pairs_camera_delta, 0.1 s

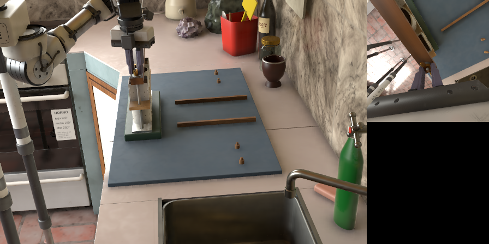R -133 -148 1417, 5 88 47, 96 8 -26, 16. Base. Camera 767, -6 -88 -48

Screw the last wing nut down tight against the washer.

position x=+0 y=+0 z=+0 rotation rx=+0.5 ry=+8.3 rz=+4.5 grip=-7 | base forward=+0 left=+0 turn_left=+0.0
